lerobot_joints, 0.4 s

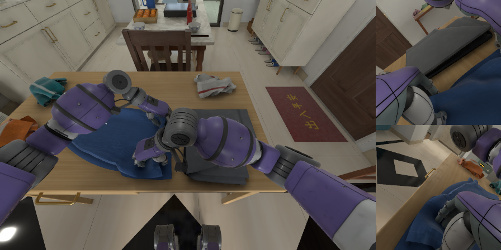R joints 72 17 -67 116 53 -75 -9, 335 117 777, 1 1 -100, 0 100 1, 53, tips 15 14 124, 21 83 125, 4 81 125, -12 80 121. L joints 75 37 -45 93 83 -78 -53, 499 109 776, 0 0 -100, 0 100 0, 15, tips 16 -37 122, 21 -66 124, 4 -68 124, -13 -67 122. Torso joints 347. Base. Head 0 54. Camera 181 -1 1216, 58 0 -81, 0 -100 0
{"right_j1.pos": 72.3, "right_j2.pos": 16.7, "right_j3.pos": -67.0, "right_j4.pos": 116.4, "right_j5.pos": 52.6, "right_j6.pos": -74.7, "right_j7.pos": -9.0, "right_grip.pos": 55, "right_thumb_x.pos": 14.9, "right_thumb_y.pos": 13.6, "right_thumb_z.pos": 124.3, "right_index_x.pos": 21.2, "right_index_y.pos": 82.7, "right_index_z.pos": 125.4, "right_middle_x.pos": 4.1, "right_middle_y.pos": 80.8, "right_middle_z.pos": 124.8, "right_ring_x.pos": -12.4, "right_ring_y.pos": 79.6, "right_ring_z.pos": 121.3, "left_j1.pos": 74.7, "left_j2.pos": 37.4, "left_j3.pos": -44.9, "left_j4.pos": 92.6, "left_j5.pos": 83.5, "left_j6.pos": -78.4, "left_j7.pos": -53.3, "left_grip.pos": 16, "left_thumb_x.pos": 16.5, "left_thumb_y.pos": -37.0, "left_thumb_z.pos": 121.8, "left_index_x.pos": 20.8, "left_index_y.pos": -66.0, "left_index_z.pos": 124.4, "left_middle_x.pos": 4.3, "left_middle_y.pos": -68.3, "left_middle_z.pos": 124.3, "left_ring_x.pos": -12.6, "left_ring_y.pos": -66.6, "left_ring_z.pos": 121.8, "t1.pos": 346.6, "forward.pos": 0.0, "left.pos": 0.0, "turn_left.pos": 0.0, "pan.pos": 0.0, "tilt.pos": 54.5}

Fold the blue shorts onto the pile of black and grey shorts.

{"right_j1.pos": 72.3, "right_j2.pos": 16.5, "right_j3.pos": -67.4, "right_j4.pos": 115.8, "right_j5.pos": 52.5, "right_j6.pos": -75.0, "right_j7.pos": -9.0, "right_grip.pos": 0, "right_thumb_x.pos": 17.3, "right_thumb_y.pos": 49.6, "right_thumb_z.pos": 116.1, "right_index_x.pos": 20.5, "right_index_y.pos": 56.6, "right_index_z.pos": 121.5, "right_middle_x.pos": 4.2, "right_middle_y.pos": 64.7, "right_middle_z.pos": 123.1, "right_ring_x.pos": -12.4, "right_ring_y.pos": 68.7, "right_ring_z.pos": 121.3, "left_j1.pos": 74.4, "left_j2.pos": 37.5, "left_j3.pos": -45.0, "left_j4.pos": 92.5, "left_j5.pos": 83.3, "left_j6.pos": -78.3, "left_j7.pos": -53.5, "left_grip.pos": 55, "left_thumb_x.pos": 15.2, "left_thumb_y.pos": -10.4, "left_thumb_z.pos": 124.2, "left_index_x.pos": 20.9, "left_index_y.pos": -81.1, "left_index_z.pos": 124.9, "left_middle_x.pos": 4.3, "left_middle_y.pos": -80.5, "left_middle_z.pos": 124.8, "left_ring_x.pos": -12.6, "left_ring_y.pos": -78.6, "left_ring_z.pos": 121.8, "t1.pos": 346.4, "forward.pos": -0.1, "left.pos": 0.1, "turn_left.pos": 0.0, "pan.pos": 0.0, "tilt.pos": 54.5}
